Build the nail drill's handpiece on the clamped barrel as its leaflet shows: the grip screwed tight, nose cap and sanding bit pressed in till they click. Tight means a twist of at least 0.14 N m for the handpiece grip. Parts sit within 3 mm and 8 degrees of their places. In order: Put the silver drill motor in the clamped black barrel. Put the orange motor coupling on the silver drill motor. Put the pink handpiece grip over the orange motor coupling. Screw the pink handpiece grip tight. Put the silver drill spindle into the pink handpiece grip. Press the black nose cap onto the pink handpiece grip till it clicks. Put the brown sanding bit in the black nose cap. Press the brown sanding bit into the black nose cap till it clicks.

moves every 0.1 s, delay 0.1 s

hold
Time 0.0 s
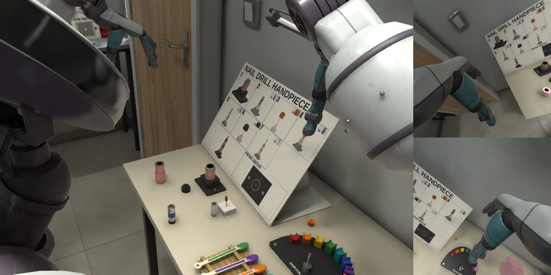C530 R563578407499600500583501556119t521487652i530630654m506630655e585584304 L445586502501600500417501444119t521513652i530370654m506370654e348612465

hold
Ri501500500m501500500
Ri503500500m502500500
Rm503500500
Ri503501500
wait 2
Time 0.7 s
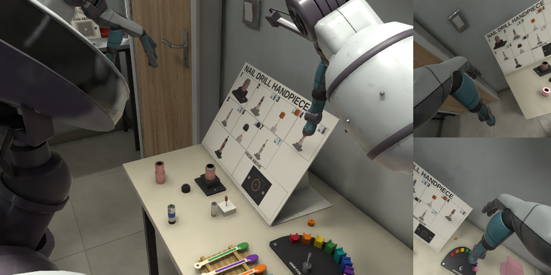C530 R563578407499600500583501556119t521486652i533630654m509630655e585584304 L445586502501600500417501444119t521513652i530370654m506370654e348612465

hold
R499500500i500497501
R494503501t500503501i500494501m500496500e501493496
R487507502500498500500t500507501i500491501m500493500e501486493
R478511502500493500500t500510501i500490500m500490500e502482487
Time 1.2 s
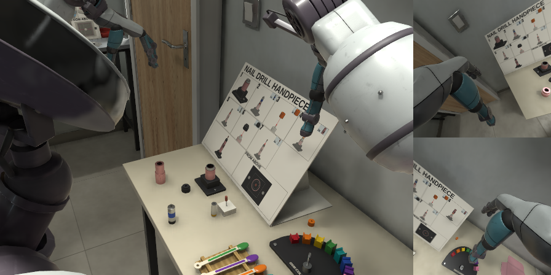C530 R562579407499600500583501556119t521488652i534625655m509628654e585583303 L446586502501600500417501444119t521513652i530370654m506370654e348613465

R471515503500487500500t500511501i500490500m500489500e502481484
R466519503500482500500t500510500i500490500m500489500e502480481
R462521504500479501500t500511500i500489500m500489500e501485486
R461521504500477501500t500511500i500489500m500489500e501501494
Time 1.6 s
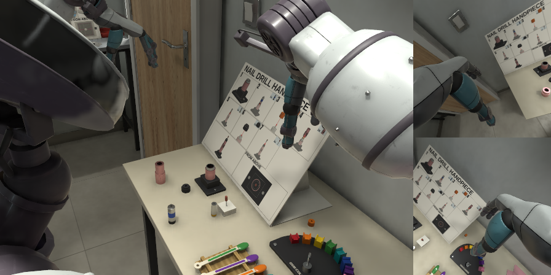C530 R549587408501600499569500573092t522501654i534612655m509615654e586574298 L445586502501600500417501444119t521513652i530370654m506370654e348612465

R461521505501475501500t500511500i500489500m500489500e501515500
R460522505501473501500t500511500i500489500m500489500
R460523505500471501500t500510500i500489500m500489500e500532509
R461522505500470501500t500509500i500489500m500489500e499535511
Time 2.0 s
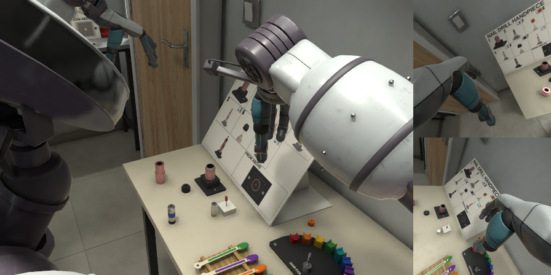C530 R531596410501600499537500593065t521514653i534598655m509601655e586577297 L445586502501600500417501444119t521513652i530370654m506370654e348613465

R461522505500470501500t500509500i500489500m500488500
R461522505500470501500t500509500i500489500m500488500
R460521505500470501500t500510500i500494500m500489500
R460522504500471501500t500510500i500494500m500495500
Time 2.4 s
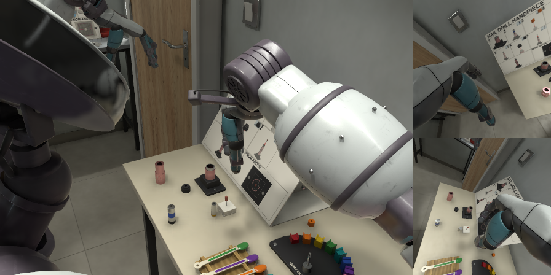C530 R514605412501600499493501600040t521525654i534585655m509587655e585590303 L445586502501600500417501444119t521513652i530370654m506370654e348612465

R460522505500472501500t500505500i500499500m500499500
R461522505500473501500t500507499i499494499m500496499
R461522505500475501500t500501500i500499500m500498500
R462524505500478501500t500501500i500499500m500499500
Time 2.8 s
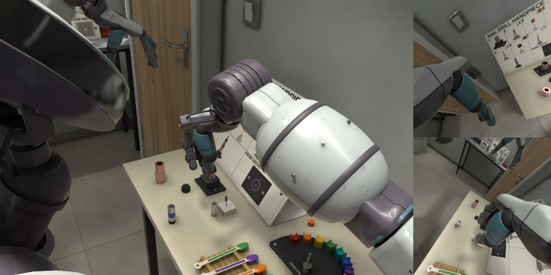C530 R497614414501600500453501588026t522534653i533580654m509582654e582599312 L445586502501600500417501444119t521513652i530370654m506370654e348612465

R464526505500481501500t501510498i500496499m500496499
R472529503499485501500t500502500i500501500m501500500e491519516
R481529502500490501500i500501500e493517508
R491525501t499496501m500502501
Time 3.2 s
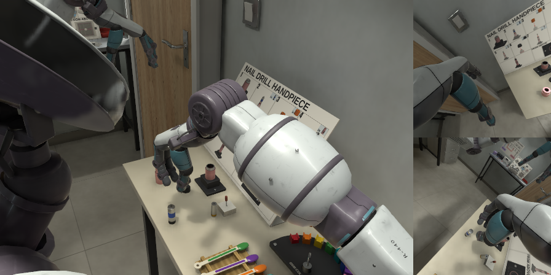C530 R483626415501600500432501573020t522539653i533579654m509579654e578608321 L445586502501600500417501444119t521513652i530370654m506370654e348612465

R497517500
R500510499
R500503500500500500500
hold
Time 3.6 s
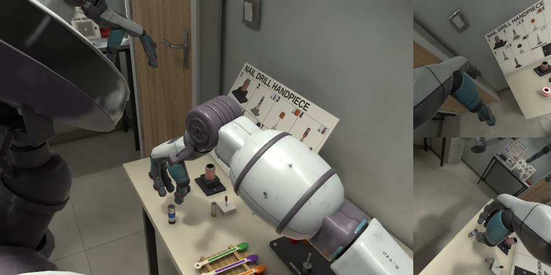C530 R482633415500600500431500572025t521535653i534580654m509581655e576613321 L445586502501600500417501444119t521513652i530370654m506370654e348612465

hold
R499511498
R498522496
R499524497
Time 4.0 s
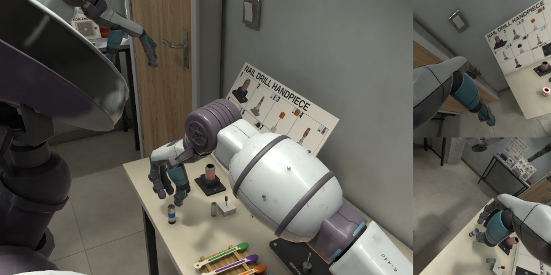C530 R481636415500600500431500572025t521535653i534580654m509581655e576614321 L445586502501600500417501444119t521513652i530370654m506370654e348612465

R500518499
R500509500
R500503500
hold
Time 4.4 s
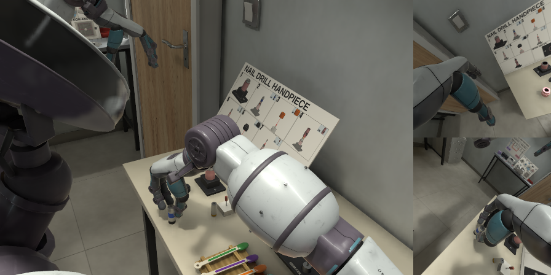C530 R481642414500600500431500572025t521535653i534580654m509581655e576619319 L445586502501600500417501444119t521513652i530370654m506370654e348613465

Rt500504500i500497500m500496500
Rt500506500i500496500m500494500
Ri500495500
Rt500505500i500495500m500494500
Rt500505500i500495500m500494500
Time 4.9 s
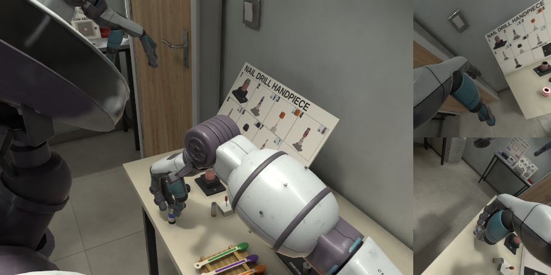C530 R481642414500600500431500572014t522541653i534576655m509576655e576619318 L445586502501600500417501444119t521513652i530370654m506370654e348612465

Ri500495500m500494500
Rt500499500i500495500m500500499
Rt500502499i500499500m500497499
Rt500507498i500499499m500496498
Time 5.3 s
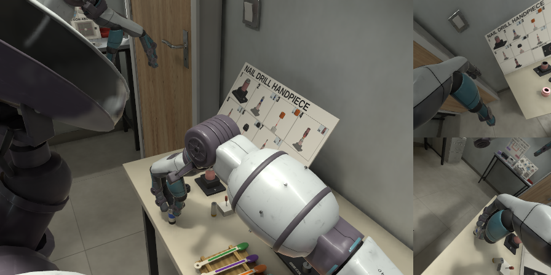C530 R481642414500600500431500572010t522541654i534571655m509573655e576619318 L445586502501600500417501444119t521513652i530370654m506370654e348612465

Rt501512497i499498499m500494498
Rt500510497
Ri499497499
Rt500508498
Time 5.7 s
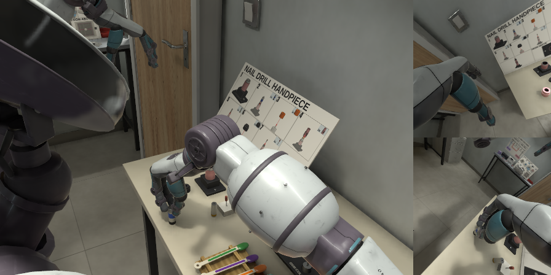C530 R481642414500600500431500572008t522543653i534572655m509572655e576619318 L445586502501600500417501444119t521513652i530370654m506370654e348612465

hold
hold
R500488500
R501475502500501500500
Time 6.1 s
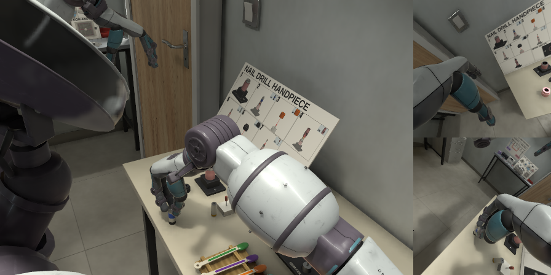C530 R481642414500600500431500572008t522543653i533572655m509572655e576619318 L445586502501600500417501444119t521513652i530370654m506370654e348612465

R506462510500503500500
R512457521500505500500e502470515
R521464534500505500500e499473518
R529476546500505500500e496481519
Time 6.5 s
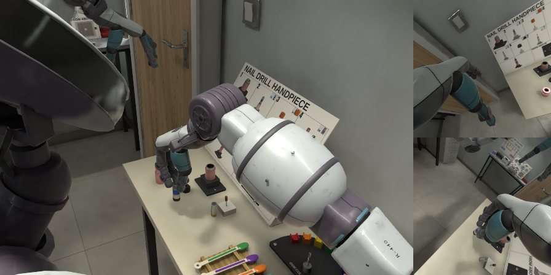C530 R485625421500600500434500575008t522543653i534572655m509572655e576610323 L445586502501600500417501444119t521513652i530370654m506370654e348612465

R533485551500506500500e493487521
R533490552500506500500t500510497m499494497e492489521
R530496547501505500500t500511496i499496498m499493497e491492520
R525502540501505499500
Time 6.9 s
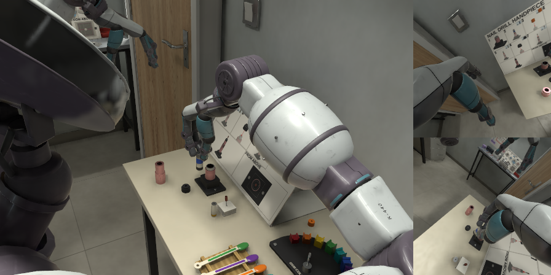C530 R499619443499600499441500580008t522543653i534572655m509572655e573603332 L445586502501600500417501444119t521513652i530370654m506370654e348612465

R515509524t500511497
R505513508i499495499
R501510500
R500503499501501500500t499507498i500497499m500495498
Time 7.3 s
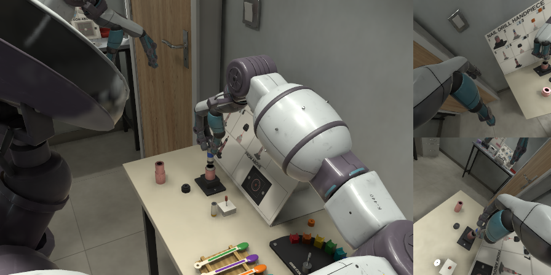C530 R504623451500600499444501583007t522544653i533572654m509572655e571603337 L445586502501600500417501444119t521513652i530370654m506370654e348612465

hold
R500500500
Rt499508498
hold
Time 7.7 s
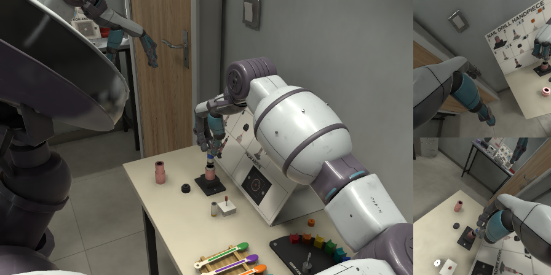C530 R504623451500600500444500583008t522543653i534571654m509572655e571604336 L445586502501600500417501444119t521513652i530370654m506370654e348612465

hold
R499503501500500498500
R499506502
R499506501
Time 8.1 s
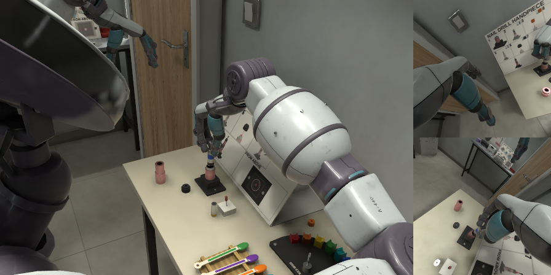C530 R504624451502600500444501583008t522543653i534571654m509572655e571604336 L445586502501600500417501444119t521513652i530370654m506370654e348612465

R500505500501500499500
R500506500
R500509500
R500512500
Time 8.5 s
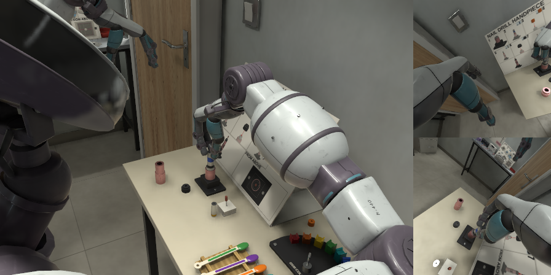C530 R504627452502600501444501583008t522543653i534571654m509572655e571605336 L445586502501600500417501444119t521513652i530370654m506370654e348612465

R500514500
R500515500
R500513500
R500508500
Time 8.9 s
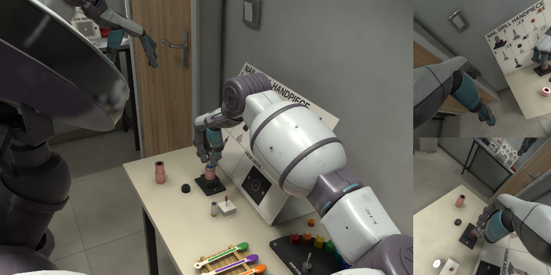C530 R504633452502600501444501583008t522543653i534571654m509572655e571609335 L445586502501600500417501444119t521513652i530370654m506370654e348612465

hold
hold
hold
Rt499504499i500499500m500497499
Rt501500500i500499500m500499500
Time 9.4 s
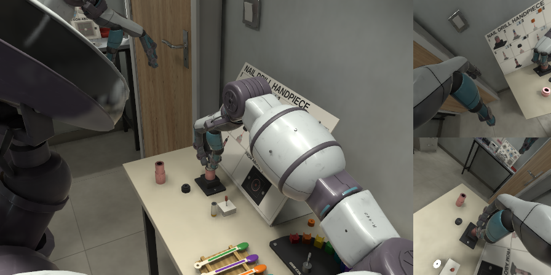C530 R504635452502600501444501583008t522543653i534571654m509572655e570610335 L445586502501600500417501444119t521513652i530370654m506370654e348612465

Rt500499500i500501500m500501500
hold
Rt499499500i500502500m500502500
Ri500502500
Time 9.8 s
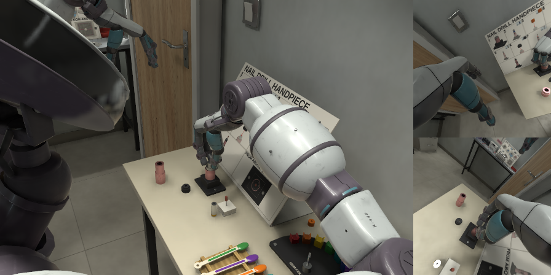C530 R504635452502600501444501583011t522542654i534573654m509574656e570610335 L445586502501600500417501444119t521513652i530370654m506370654e348612465

Rt500495500i500506500m500506500
Rm500505499
Rt500497499i500503500m500503499
hold
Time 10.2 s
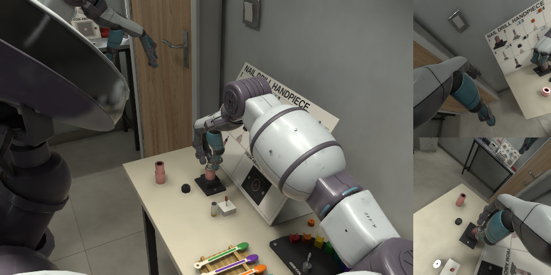C530 R504635452502600501444501583020t522537654i534578654m509579655e570610335 L445586502501600500417501444119t521513652i530370654m506370654e348612465

hold
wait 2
R500488500499508501500t499499501i500501501m500501500e503489500
R502477497499517501500e506481497
R513473483500526501500t500499500
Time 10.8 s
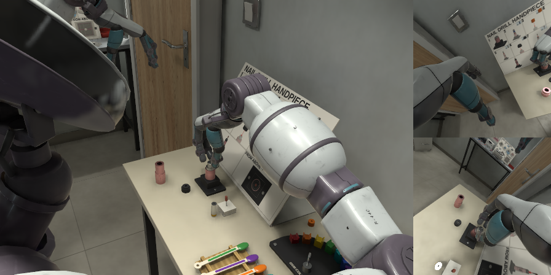C530 R504631452502600500451501587021t521537653i534579655m509579655e571609335 L446586502501600500417501444119t521513652i530370654m506370654e348613465

R526478467500534502500
R536486456501540502500
R538494452501544502500
R539500452500546502500e515494460
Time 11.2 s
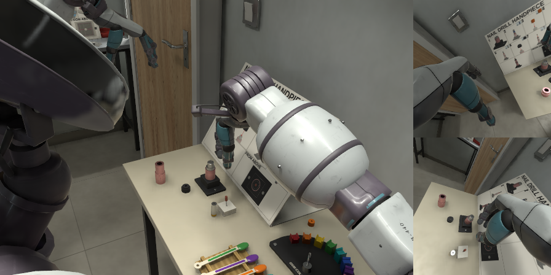C530 R516623437498600500502500600022t522536653i534579655m509580655e578603322 L446586502501600500417501444119t521513652i530370654m506370654e348613465

R540502453500546502500e512494464
R541502454500545501500e509497470
R543503456500543501500e507499473
R546505460500539500500e508484471
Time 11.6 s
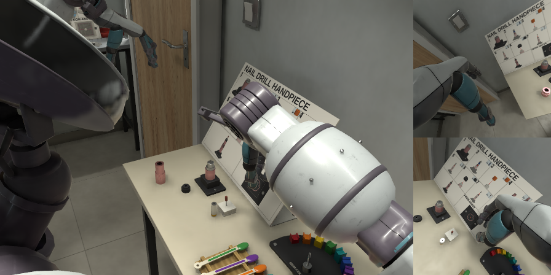C530 R533624417495600504565500576023t522536653i534579655m509580655e584602306 L445586502501600500417501444119t521513652i530370654m506370654e348613465

R549508467500533500500e509464467
R551511488499522499500e507471476
R551516508499511499500e502493490
R541528520499504500500e499510501
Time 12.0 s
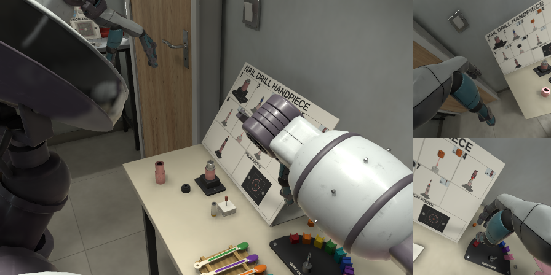C530 R555628408497600507590500543023t522536653i534579655m509580655e587593292 L445586502501600500417501444119t521513652i530370654m506370654e348613465

R528539521e497519506
R514538514500500499500e497519505
R504530505e498515501
R499516501
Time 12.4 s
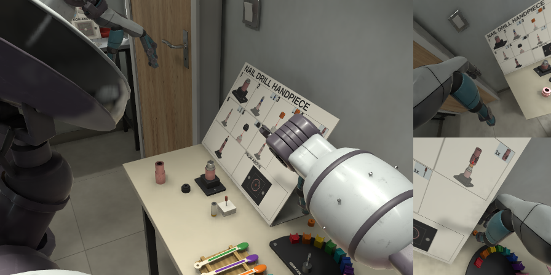C530 R565642415497600506592501540023t522536653i534579655m509580655e586599293 L446586502501600500417501444119t521513652i530370654m506370654e348612465

hold
R499501500
hold
hold
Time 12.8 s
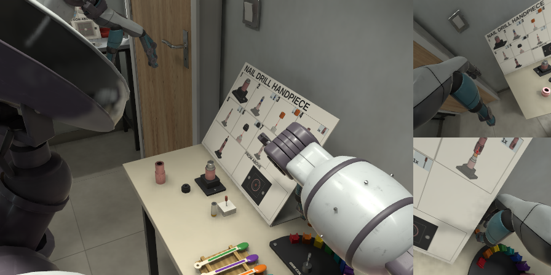C530 R565645415497600507591500541023t522536653i534579655m509580655e586601293 L445586502501600500417501444119t521513652i530370654m506370654e348612465

hold
R499508501
R499516501
R499517501
R500512501
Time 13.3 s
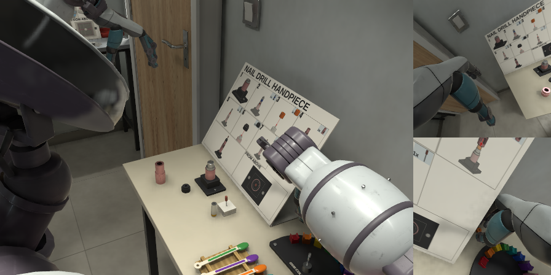C530 R565648415497600506591500541023t522536653i534579655m509580655e586603293 L445586502501600500417501444119t521513652i530370654m506370654e348613465

R500506500
hold
hold
Rt500501500i500496499m500498499
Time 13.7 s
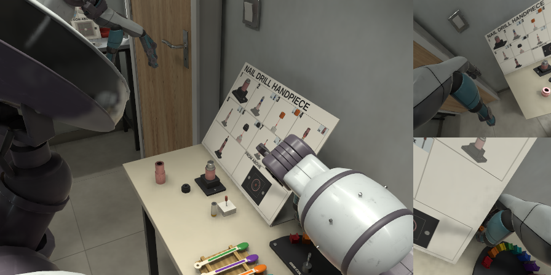C530 R565651415497600507591500541023t522536653i534579655m509580655e585605293 L445586502501600500417501444119t521513652i530370654m506370654e348612465

Rt500505500i500493499m500494499
Rm500495500
Ri499495500m500496500
Rt500504500i499496500m500496500
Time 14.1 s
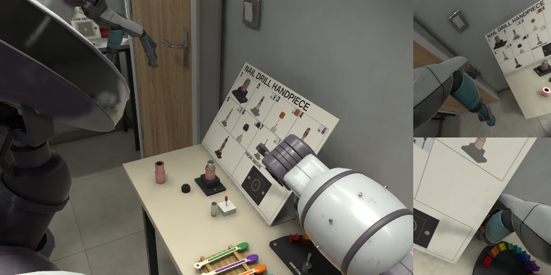C530 R565651415497600507591500541013t522540653i534573654m509575654e585605293 L445586502501600500417501444119t521513652i530370654m506370654e348612465

Rt500504500i500496500m500495500
Ri500495500
Rt499499500i500495500m500501500
Rt500501500i500499500m500499500
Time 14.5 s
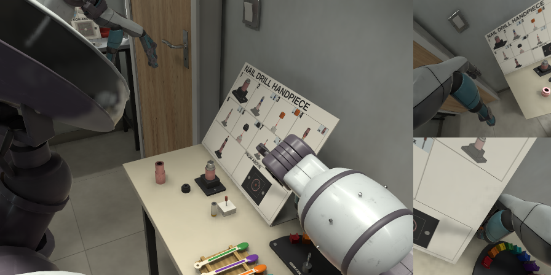C530 R565651415497600507591500541006t522543653i534568655m509571655e585605293 L445586502501600500417501444119t521513652i530370654m506370654e348612465

Rt500505499m500498499
Rt501509498i499500499m500496499
Rt501507498
Rt500506498i499497499
